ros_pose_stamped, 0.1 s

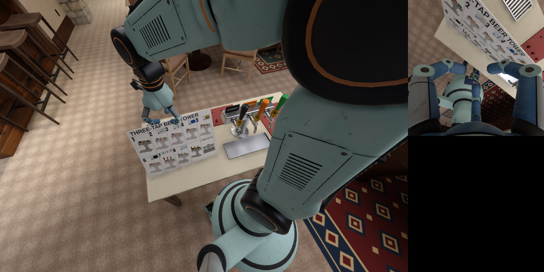R 374 143 394, 0 0 -100, 1 -100 0, 44, tips 0 -30 132, 26 15 132, -26 15 133. Base. Camera 29 175 788, 46 -26 -85, -49 -87 0
pose: {position: {x: 0.3737, y: 0.1427, z: 0.3937}, orientation: {x: -1.000, y: -0.007, z: 0.002, w: 0.001}}
gripper: {position: 0.0443}
thumb: {thumb_x: 0.0000, thumb_y: -0.0299, thumb_z: 0.1324}
index: {index_x: 0.0262, index_y: 0.0148, index_z: 0.1322}
middle: {middle_x: -0.0263, middle_y: 0.0152, middle_z: 0.1326}
base: {forward: 0.0000, left: 0.0000, turn_left: 0.000}

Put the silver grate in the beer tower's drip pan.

pose: {position: {x: 0.3737, y: 0.1434, z: 0.3936}, orientation: {x: -1.000, y: -0.007, z: 0.002, w: 0.000}}
gripper: {position: 0.0442}
thumb: {thumb_x: 0.0000, thumb_y: -0.0306, thumb_z: 0.1319}
index: {index_x: 0.0268, index_y: 0.0152, index_z: 0.1323}
middle: {middle_x: -0.0264, middle_y: 0.0153, middle_z: 0.1325}
base: {forward: 0.0061, left: 0.0292, turn_left: 0.000}
